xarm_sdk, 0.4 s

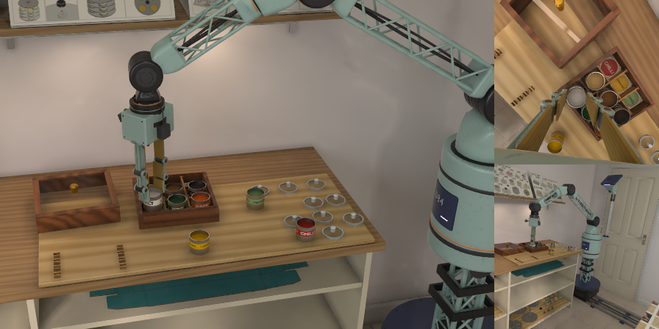R 1002 -72 112, -1 0 -100, -73 -68 0, 50. Camera 1190 1565 1066, -24 -85 -47, -97 26 2
arm.set_servo_cartesian([1002.3, -71.7, 112.1, 179.8, 0.2, -47.0])
arm.set_gripper_position(243)

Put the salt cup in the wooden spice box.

arm.set_servo_cartesian([1002.1, -71.7, 84.9, 179.8, 0.2, -47.0])
arm.set_gripper_position(312)
